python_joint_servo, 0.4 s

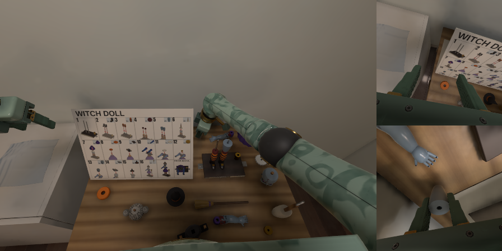R joints 56 1 -52 32 73 -75 -28, 576 -81 45, 8 23 -97, -94 35 0, 30. L joints 66 84 -62 122 101 -90 -114, 426 395 323, 35 -1 -94, 1 -100 1, 67. Torso joints 390. Base. Head -3 52. Camera 124 -3 680, 61 -4 -79, -6 -100 0
right.servo_j([0.978, 0.022, -0.914, 0.559, 1.276, -1.315, -0.481])
right.gripper.move(0.030)
left.servo_j([1.160, 1.463, -1.087, 2.134, 1.768, -1.563, -1.986])
left.gripper.move(0.067)
torso.move(0.390)
base.move(0.000, 0.000, 0.000)
head.move(-0.057, 0.908)

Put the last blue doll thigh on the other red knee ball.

right.servo_j([0.901, 0.268, -0.889, 1.211, 1.460, -1.744, -0.172])
right.gripper.move(0.021)
left.servo_j([1.159, 1.462, -1.087, 2.133, 1.768, -1.562, -1.987])
